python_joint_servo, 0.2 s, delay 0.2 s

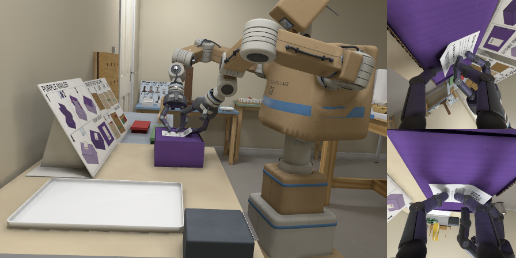R joints 106 28 -111 92 -45 18 -13, 465 -95 103, 10 50 -86, -99 10 -5, 10, tips 0 -14 144, 0 12 144. L joints 105 6 -108 108 -40 -24 -8, 418 -70 118, 41 -55 -73, 84 -8 53, 25, tips 0 19 146, 0 -22 147. Torso joints 442. Base. Camera 668 1094 346, -22 -96 -19, -97 22 6
right.servo_j([1.852, 0.488, -1.930, 1.612, -0.779, 0.309, -0.231])
right.gripper.move(0.010)
right.move_thumb(0.000, -0.014, 0.144)
right.move_index(0.000, 0.012, 0.144)
left.servo_j([1.838, 0.111, -1.880, 1.883, -0.705, -0.420, -0.140])
left.gripper.move(0.025)
left.move_thumb(0.000, 0.019, 0.146)
left.move_index(0.000, -0.022, 0.147)
torso.move(0.442)
base.move(0.000, 0.000, 0.000)

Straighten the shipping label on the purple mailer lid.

right.servo_j([1.843, 0.483, -1.935, 1.604, -0.779, 0.312, -0.233])
right.gripper.move(0.033)
right.move_thumb(0.000, -0.026, 0.148)
right.move_index(0.000, 0.024, 0.149)
left.servo_j([1.848, 0.107, -1.864, 1.907, -0.739, -0.396, -0.093])
left.gripper.move(0.022)
left.move_index(0.000, -0.020, 0.147)
